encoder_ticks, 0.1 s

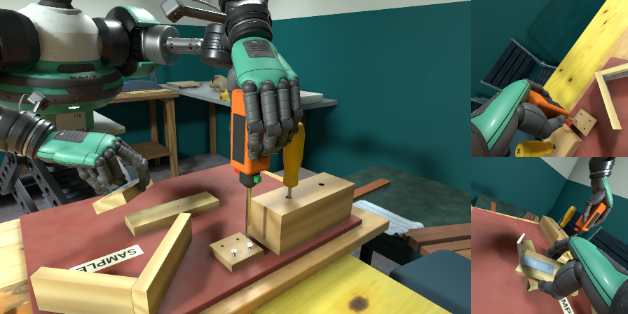R joints 80 82 -90 136 50 -21 39, 432 -117 90, 17 37 -91, 75 55 36, 43, tips 14 18 124, 24 76 126, 6 77 125, -10 41 57, -22 41 51. L joints 97 11 -72 64 71 -69 12, 645 -60 193, -1 2 -100, -76 64 2, 32, tips 29 -26 123, 19 -77 125, 3 -71 125, -13 -67 122, -28 -71 109. Torso joints 194. Base. Camera 862 -392 312, -55 76 -33, 81 59 0
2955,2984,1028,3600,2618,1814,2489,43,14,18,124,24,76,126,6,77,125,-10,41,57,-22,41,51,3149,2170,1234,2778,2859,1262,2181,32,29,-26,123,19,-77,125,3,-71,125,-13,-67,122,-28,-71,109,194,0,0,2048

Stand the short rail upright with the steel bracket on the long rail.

2912,2968,1057,3584,2456,1884,2553,28,19,63,106,22,52,119,5,54,117,-11,42,56,-21,41,51,3150,2170,1234,2780,2859,1261,2182,17,27,-67,104,21,-53,119,4,-58,120,-13,-68,122,-28,-71,109,194,0,0,2048
